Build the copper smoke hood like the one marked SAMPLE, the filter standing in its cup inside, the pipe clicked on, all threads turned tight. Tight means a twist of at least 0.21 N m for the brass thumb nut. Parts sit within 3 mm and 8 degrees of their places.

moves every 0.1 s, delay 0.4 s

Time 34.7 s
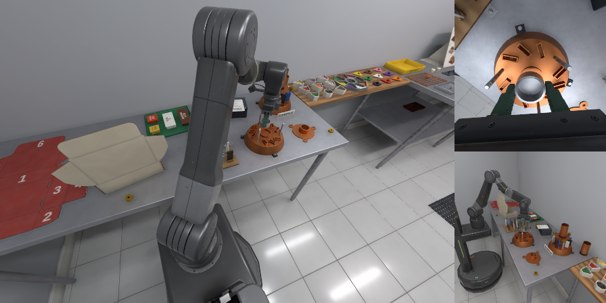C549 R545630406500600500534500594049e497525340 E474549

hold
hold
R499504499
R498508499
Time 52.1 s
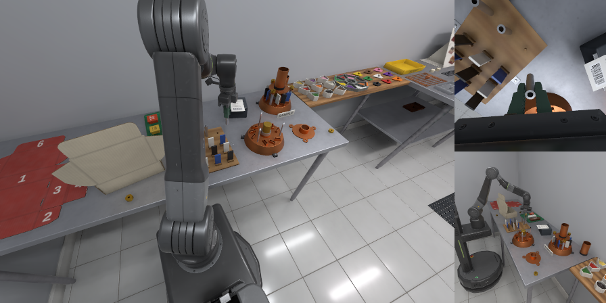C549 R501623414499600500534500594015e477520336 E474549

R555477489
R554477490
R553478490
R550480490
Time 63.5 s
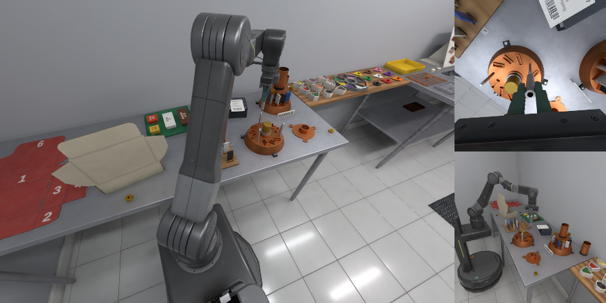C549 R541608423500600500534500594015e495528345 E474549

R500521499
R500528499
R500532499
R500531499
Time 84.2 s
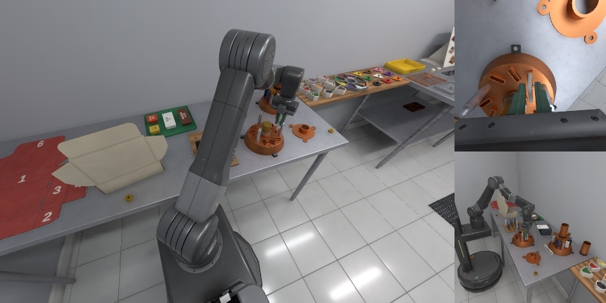C549 R563635411500600500581500442014e508535348 E474549

R499478499
R497467497500501500500
R493462494500502500508
R481471486500505500500
R467485477500509500500
R456495470500512500500
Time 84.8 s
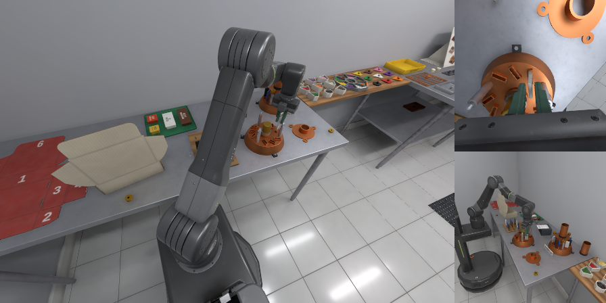C549 R563630411500600500581500442014e507534346 E474549

R450500465500514500500
R447502463500515500500
R447502463500515500500
R447502464500515501500
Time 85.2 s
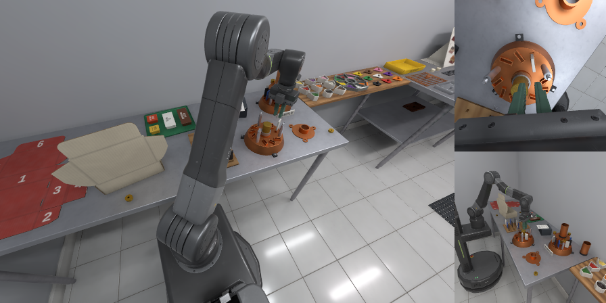C549 R555619406500600500576500435014e501525338 E474549

R447502464500515501500
R448502464499515500500
R450505465499514500500
R459515471500512501500
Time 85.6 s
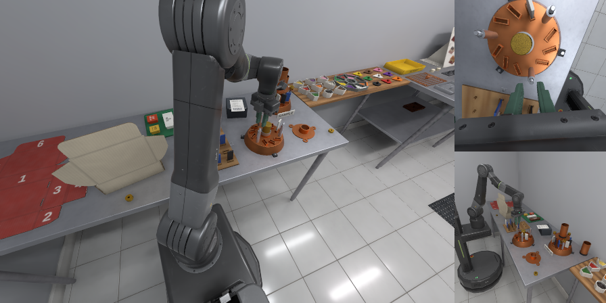C549 R529620389501600501558500418022e485512319 E474549

R470525479500508501500
R484526489500504501500
R494520496500502500500
R498510499
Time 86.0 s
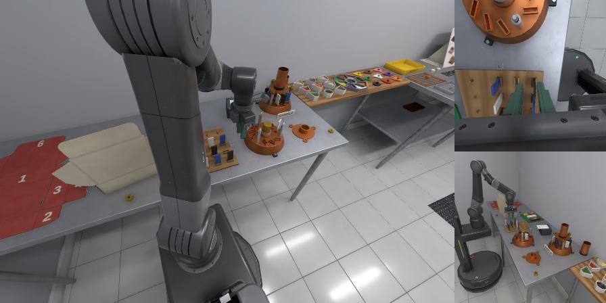C549 R507622374501600500539500408022e476508306 E474549

R499503500
hold
hold
hold
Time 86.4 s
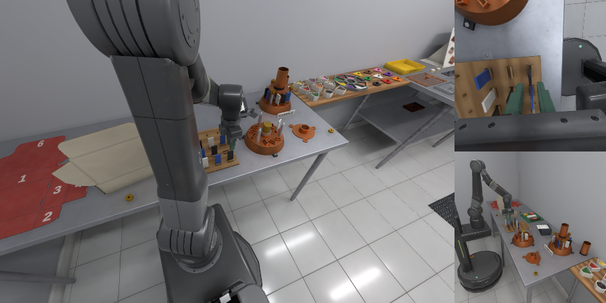C549 R501632370501600500533500405022e475508309 E474549

hold
hold
R500500500
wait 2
R500499499
hold
R500503499
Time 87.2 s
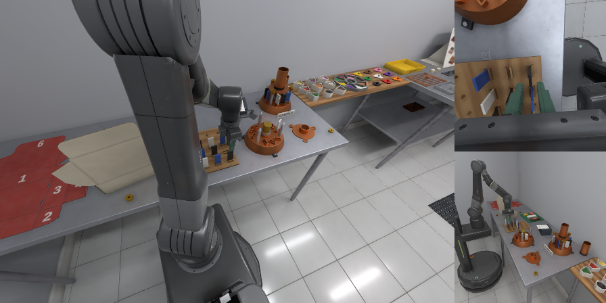C549 R501632370500600500533500406022e476508309 E474549

R500510500
R499516500
R499521500
R500522499
R500517499
R499510499
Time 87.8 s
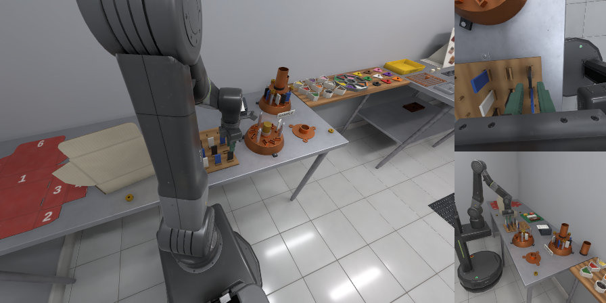C549 R501635370500600500533500406022e476509313 E474549

hold
hold
hold
R500500500500501500484
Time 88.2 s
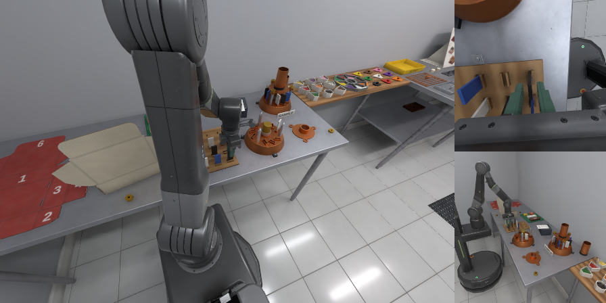C549 R501643370500600500533500406022e477511318 E474549

hold
hold
R500499499
hold
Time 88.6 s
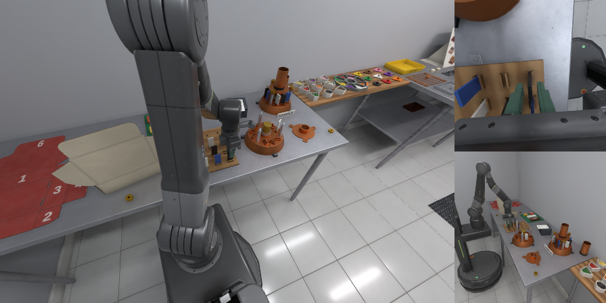C549 R501644370500600500532500405022e477512319 E474549

hold
hold
hold
R499491499
R499481499
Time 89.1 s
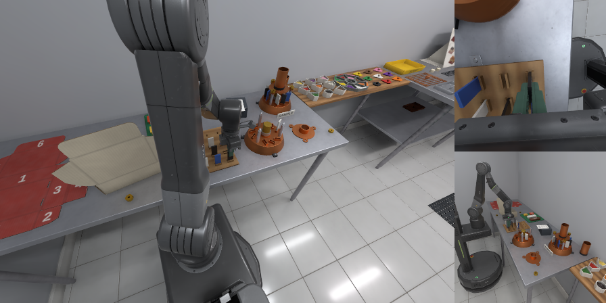C549 R501644370500600500532500405005e477512319 E474549

R500468499
R501457501500499500500
R505450504500497500500
R511447509500493500500
R520453518499487500500
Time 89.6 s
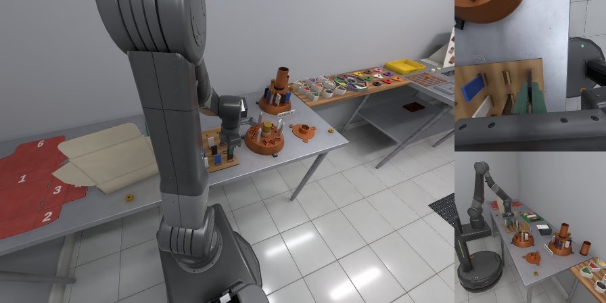C549 R501639370500600500532500405005e477510316 E474549

R530463526499483500500
R538476533500479500500
R541485537500476500500
R543492538500475500500
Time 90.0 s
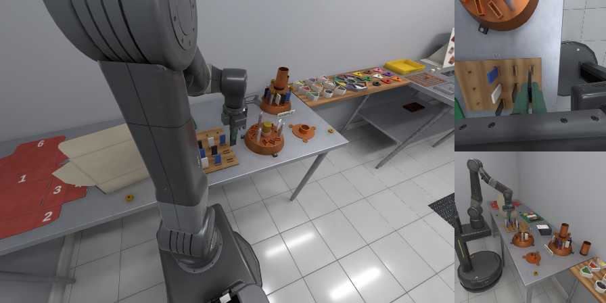C549 R507614375500600500543500410005e476507303 E474549

R543494538500475500500
R543495537501474499500
R543495537501474499500
R543498537500475499500
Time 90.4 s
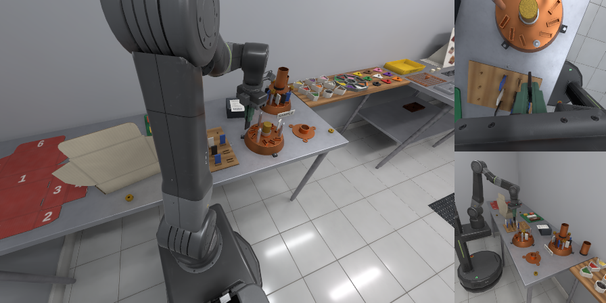C549 R522607388499600500567500426005e480509312 E474549

R542505537500475499500
R537519532501478500500
R530531526501482500500
R519538516501488499500
